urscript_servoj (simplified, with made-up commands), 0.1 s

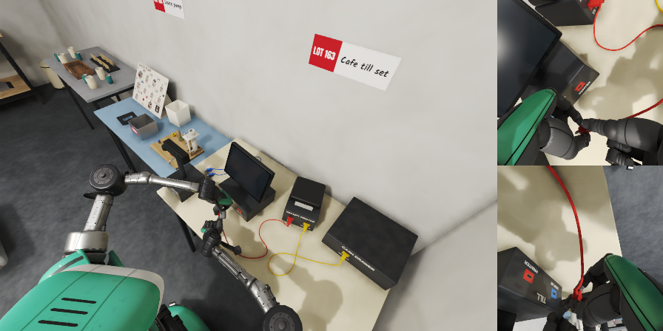R joints 108 17 -103 107 51 -44 -91, 528 160 96, 83 55 -14, -30 23 -92, 3, tips 15 33 124, 16 59 124, 7 44 64, -10 42 57, -22 41 51. L joints 128 45 -113 103 -93 73 -138, 538 174 105, -26 22 -94, -94 19 30, 2, tips 15 -35 123, 16 -59 125, 7 -45 63, -10 -42 56, -22 -42 51. Torso joints 181. Base. Camera 242 -249 963, 51 45 -74, 68 -73 2
right: servoj([1.8822, 0.2929, -1.8027, 1.8591, 0.8858, -0.7741, -1.5921])
right: rq_move(246)
right: set_thumb([0.015, 0.033, 0.124])
right: set_index([0.016, 0.059, 0.124])
right: set_middle([0.007, 0.044, 0.064])
right: set_ring([-0.010, 0.042, 0.057])
right: set_little([-0.022, 0.041, 0.051])
left: servoj([2.2280, 0.7935, -1.9780, 1.8063, -1.6261, 1.2701, -2.4129])
left: rq_move(250)
left: set_thumb([0.015, -0.035, 0.123])
left: set_index([0.016, -0.059, 0.125])
left: set_middle([0.007, -0.045, 0.063])
left: set_ring([-0.010, -0.042, 0.056])
left: set_little([-0.022, -0.042, 0.051])
set_torso([0.181])
set_base([0.000, 0.000, 0.0000])

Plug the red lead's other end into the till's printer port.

right: rq_move(254)
right: set_thumb([0.019, 0.064, 0.110])
right: set_index([0.022, 0.030, 0.110])
right: set_middle([0.007, 0.045, 0.063])
right: set_little([-0.021, 0.041, 0.051])
left: rq_move(247)
left: set_thumb([0.015, -0.034, 0.123])
left: set_ring([-0.011, -0.042, 0.056])
left: set_little([-0.021, -0.041, 0.052])
set_base([0.000, 0.000, 0.0002])
